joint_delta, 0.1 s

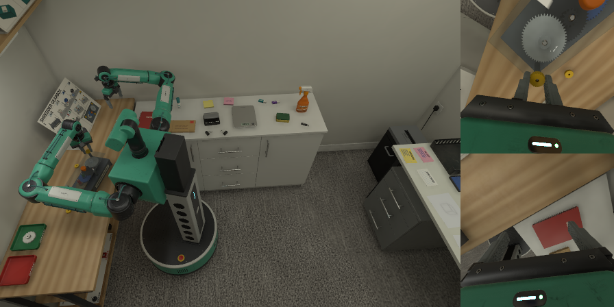R joints 115 79 -90 111 -77 111 -141, 457 -463 214, 1 0 -100, -8 -100 0, 110. L joints 98 7 -83 97 98 -96 -141, 484 -93 140, 0 0 -100, 79 61 0, 26. Torso joints 518. Base. Camera -552 720 1406, 13 -60 -79, -98 -20 0

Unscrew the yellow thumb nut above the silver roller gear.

R499501499501499499500500 L511501486500509514722474 T501 B500500500
